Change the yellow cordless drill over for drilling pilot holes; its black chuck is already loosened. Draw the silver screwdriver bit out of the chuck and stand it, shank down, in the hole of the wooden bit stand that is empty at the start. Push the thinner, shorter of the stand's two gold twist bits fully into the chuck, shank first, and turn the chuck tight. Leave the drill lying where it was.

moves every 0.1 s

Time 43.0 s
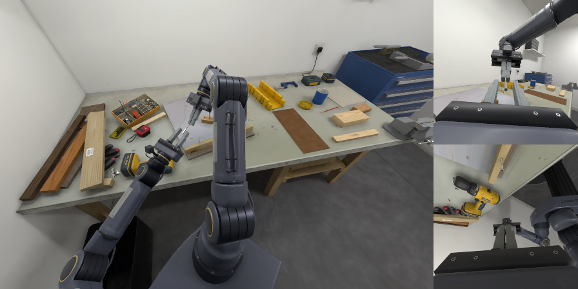C549 R469623385459564436584500446002e507563348 L463624376552474581584501446030e402652258

L500501498
hold
hold
hold
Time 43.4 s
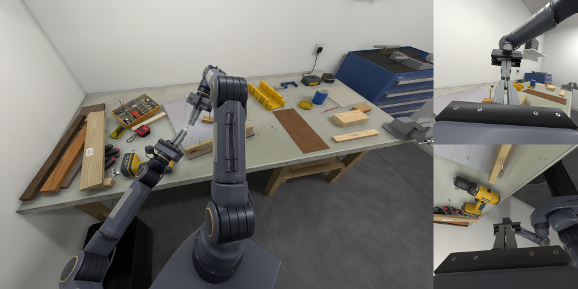C549 R469623385459565436584500446002e507563348 L463624376552474581584501446006e402653257

hold
hold
hold
R500499498500500500513
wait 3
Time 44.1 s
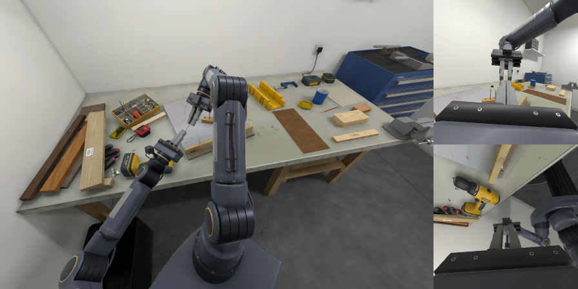C549 R469623385459564436584500446015e507563348 L463624376552474581584501446002e402653257

hold
hold
R500499498502500499500
R500499498504500498500
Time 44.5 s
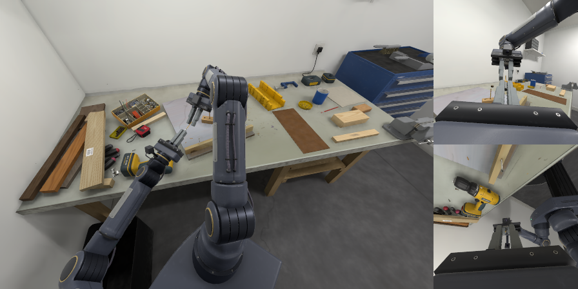C549 R469623385459566437584500446015e507563348 L463624376552474581584501446005e402653257

R500500497508500495500 L501499498
R500502496511500492500
R499502496516500490500
R498502496520500488500
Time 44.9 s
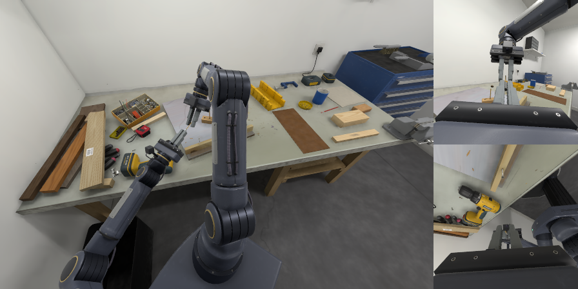C549 R468624384468580450584500446015e506556342 L463624376552474581584501446005e402653257

R498502495522500486500
R498501496523500485500
R499501497523500485500
R499500496523500485500
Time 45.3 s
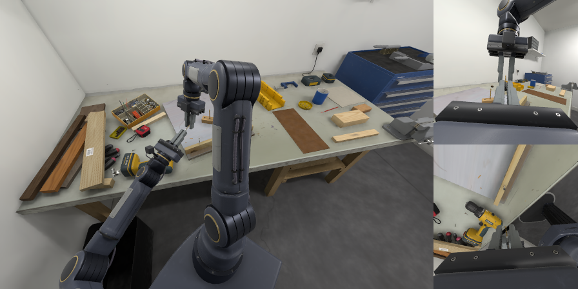C549 R467626383486597479584500446015e507546329 L463624376552474581584501446005e403653258

R499500496523500485500
R499499496523500485500
R499499497521500486500
R499498497518500489500
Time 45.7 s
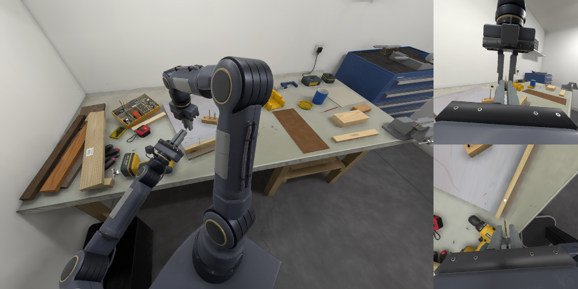C549 R467626382506599509584500446015e510541320 L463624376552474581584501446005e403653258

R499498497514500491500
R500498497510500494500
R500499498506500496500
hold
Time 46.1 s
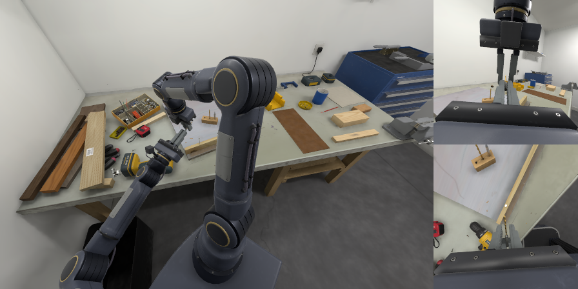C549 R467625382514597522584500446015e511540317 L463624377552474581584501446005e403653258

hold
hold
R500499498500500500485
hold
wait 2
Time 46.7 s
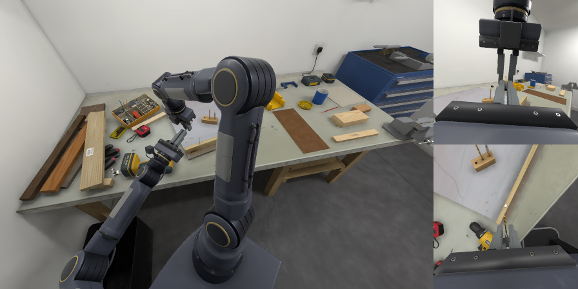C549 R467625382514597522584500446005e510540317 L463624376552474581584501446005e403653258

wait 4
L500499498500500500525
hold
hold
hold
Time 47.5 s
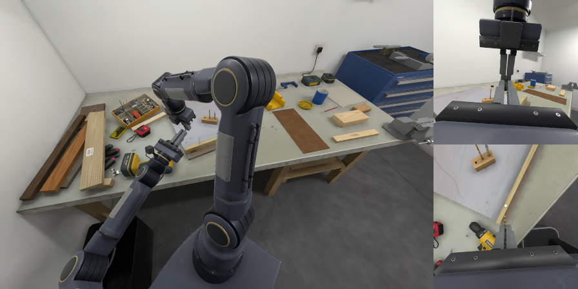C549 R467625382514597522584500446002e510540317 L463624376552474581584501446013e402653258

L501499499
hold
hold
hold
R503497503 L498500495
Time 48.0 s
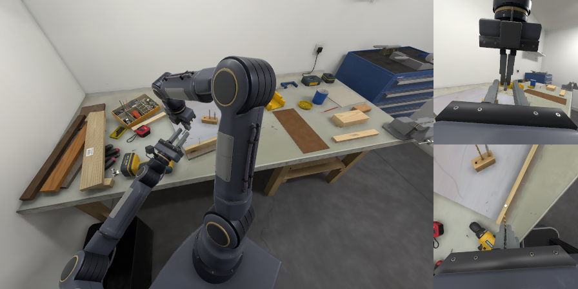C549 R467625382514597522584500446002e510540317 L463624376552474581584501446030e403653258

R507495510 L493502488
R506498519499498500500 L485504484498500502500
R499506528498494500500 L476505484494500505500
R486517531497490501500 L470506488489501507500
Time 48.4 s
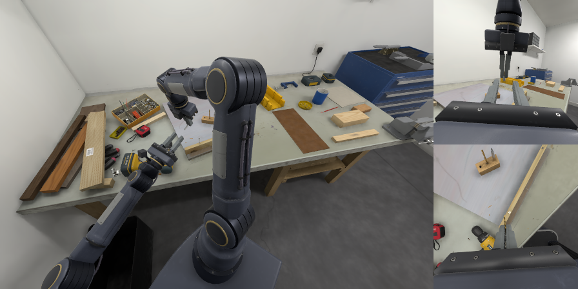C549 R467627391513597520587499450002e507541321 L456626371553481583584501446030e395650253

R474527529496486501500 L467506493486501509500
R466532525495485502500 L466505496485501510500e472422490
R463534523495484502500 L466504497484500511500
R463533522495484502500 L466504497484500511500
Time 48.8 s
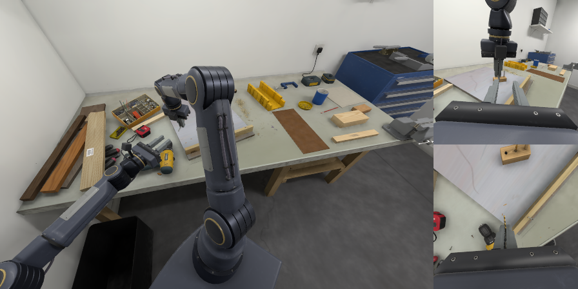C549 R454641402507599515595497470002e495551334 L442629370554506584584501445030e384621248

R463533522495484502500 L466504496484500511500
R462534523495484502500 L465504496484500511500
R463534523495484502500 L466504496484500510500
R464534522495484502500 L465504496484500510500
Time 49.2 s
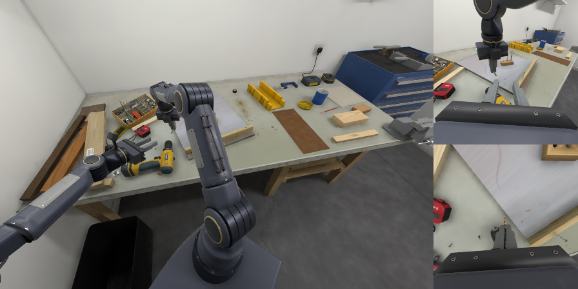C549 R438655412503600507600498492002e483567347 L428632368552533579584500445030e387594246

R466533521495485501500 L465504495484501511500
R472533516495487501500 L465503495484501511500
R483533508496490501500 L466503495484500511500
R492531501498492501500 L466503495485500511500
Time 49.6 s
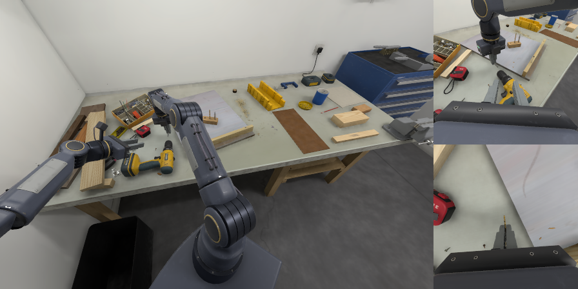C549 R429669417501600501600499510002e473588355 L414633367545557569583500445030e396582250

R498526498499494501500 L468504494485500510500
R500518497499496501500 L472504495487500508500
L480502496491500506500
L488501497494500504500
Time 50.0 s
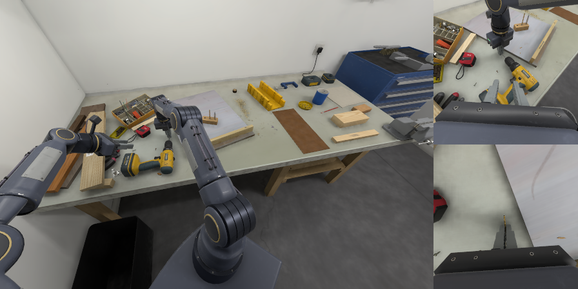C549 R428676417500600499599500515002e473593356 L403635365539571558583500444030e402582255

R500498499 L495500497
hold
hold
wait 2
R501498497
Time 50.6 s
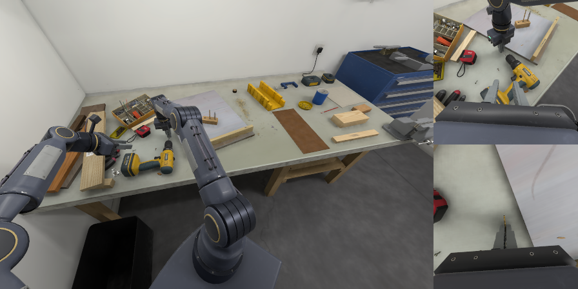C549 R428676417500600499599500515002e472593357 L402635365538573557583500444030e402582257

R502498495
R502497493500501500500
R502497493
R501498493
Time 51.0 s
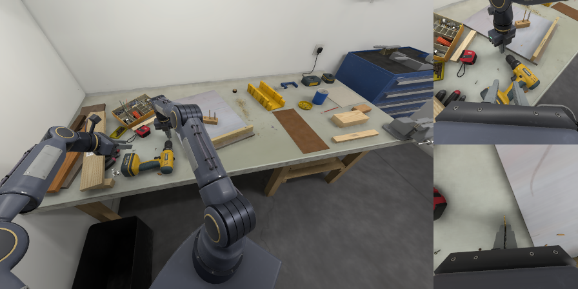C549 R429675415500600499599500514002e473590356 L402635365538573557583500444030e402582257

R501499493
R501498493
R501498493
R501499493
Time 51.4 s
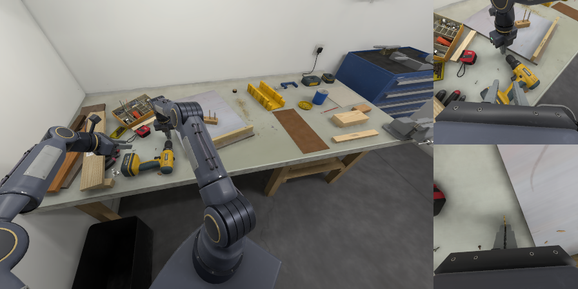C549 R429675413500600499599500514002e474588355 L402635365538573557583500444030e402582257

R501499493
R501499493e503498500
R501499492e503498500
R502499493
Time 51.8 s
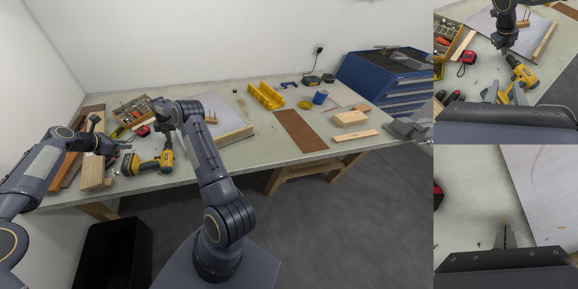C549 R429675411500600499599500514002e475585355 L402635365538573557583500444030e402582257

R501498493
R501498493
R501499493
R501499494
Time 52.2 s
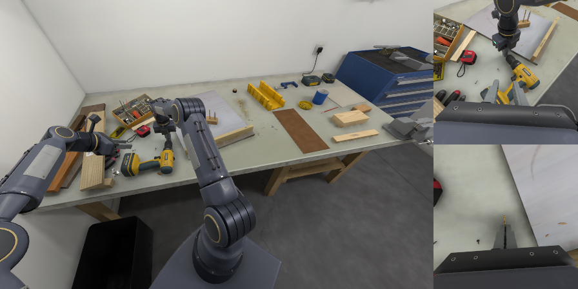C549 R429675409500600500599500514002e476583354 L402634365538573557583500444030e402582257

R500499499
hold
hold
hold
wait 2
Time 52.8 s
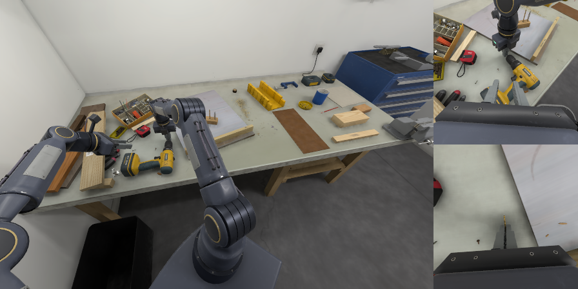C549 R429675409500600499599500514002e476583354 L402634365538573557583500444030e402582257

R501499497
R501499495
hold
R501499497500500500540
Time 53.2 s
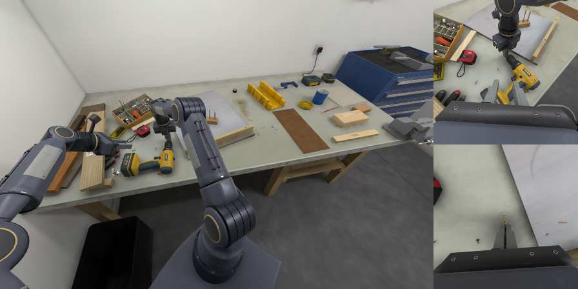C549 R430675408500600500599500514002e476582354 L402635365538573557583500444030e402582257

R500499497500500500540
R500499497500500500540
R500498498500500500540
R501498499500500500529
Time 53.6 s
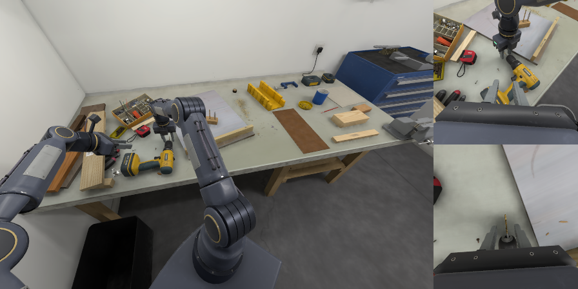C549 R429675408500600499599500514042e476582354 L402634365538573557583500444030e402582257

hold
hold
hold
hold
hold
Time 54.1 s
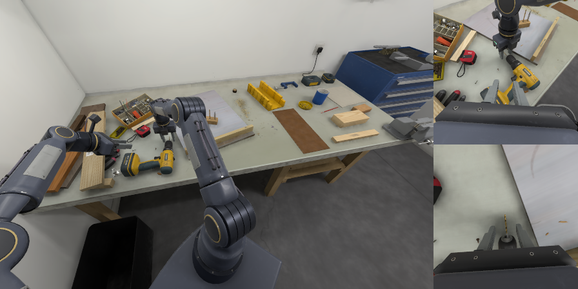C549 R430675408500600499599500514052e476582354 L402635365538573557583500444030e402582257

hold
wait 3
R502498496501500497500 L498497496
R503498493503500493500 L495495492
R505496488505500488500 L491493488
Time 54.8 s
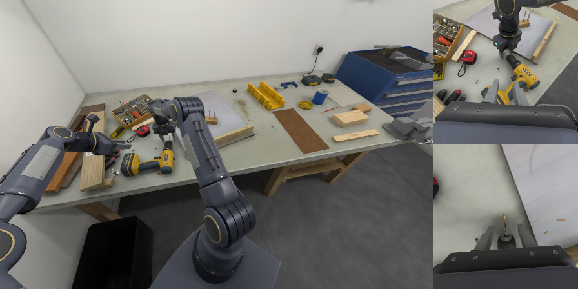C549 R430674407504600501599496514053e475581353 L401634364538573557583500444030e402581256

R506495485507499484500 L489492484
R506494482507499479500 L486489481
R505495481507500476500 L484488479
R502497483506500476500 L485489481
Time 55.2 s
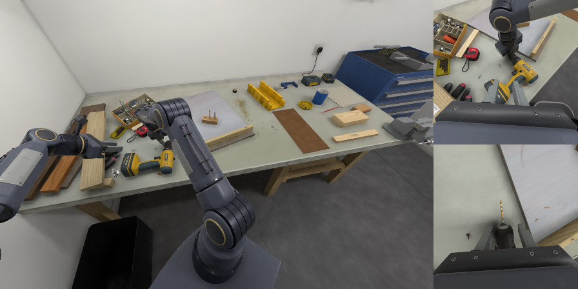C549 R432673400531594510594468513053e464580346 L396630358538573557583500445030e399578250

R500498487504500479500 L487491483
R499499490502500484500 L491493487
R499499493501500490460 L493495490
R500499496501500495460 L497496494
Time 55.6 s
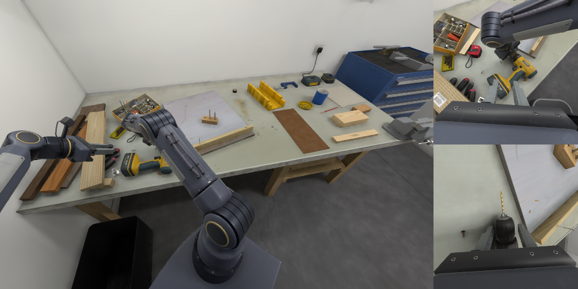C549 R432673396552584514584446511053e454587341 L391627352538572557583500444030e397575245

R500499498500500498460
hold
hold
R501499499500500500460
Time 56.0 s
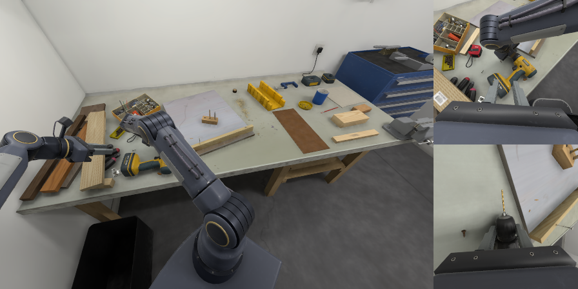C549 R432673396554583514583445511043e453588341 L391627352538573557583500444030e397575245

R501499499500500502490
R501499499499500510490
R501499499498500519490
R500500499497500529500
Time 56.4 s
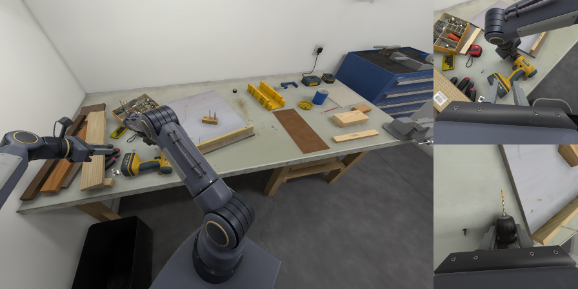C549 R432673396543589513589456512043e458582342 L391627352538573557583500444030e397575245

R500500499495500536500
R499499498494500539500
R499498498495500540500
R498498497495499539500
